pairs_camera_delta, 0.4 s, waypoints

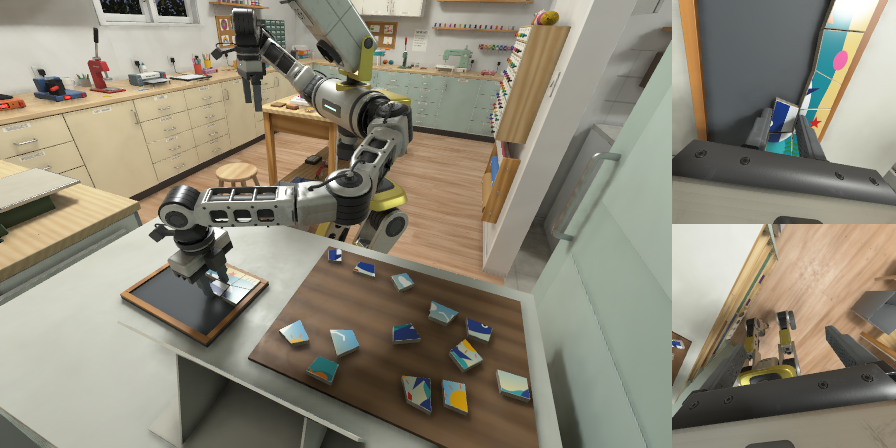R -257 -376 937, -4 83 55, -46 -50 73, 110. L -261 131 655, 2 76 65, 46 -58 67, 34. Base. Camera 510, 4 -83 -55

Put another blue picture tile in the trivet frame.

R: position x=+0 y=+0 z=+0 | L: position x=+2 y=-10 z=-8 rotation rx=+0.0 ry=-0.2 rz=-0.1 | base forward=+0 left=+0 turn_left=+0.0
